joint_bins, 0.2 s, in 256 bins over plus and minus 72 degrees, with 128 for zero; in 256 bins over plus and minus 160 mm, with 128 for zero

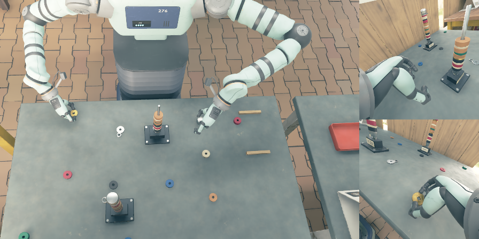R joints -19 46 10 121 92 -63 17, 327 -321 12, -9 46 -88, 98 18 0, 15, tips 15 19 91, 14 57 91, 5 37 55. L joints 66 79 -68 126 75 -39 74, 454 143 150, -14 -45 -88, -95 31 0, 29, tips 13 -11 91, 13 -68 91, 5 -37 61. Torso joints 213. Base. Camera 899 -55 1142, -42 13 -90, 9 99 10

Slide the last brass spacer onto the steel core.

131 135 129 134 129 125 140 0 127 124 130 127 132 130 128 129 127 115 138 130 130 116 138 132 92 128 128 128 128 128 128 128 128 128 128 128 128 128
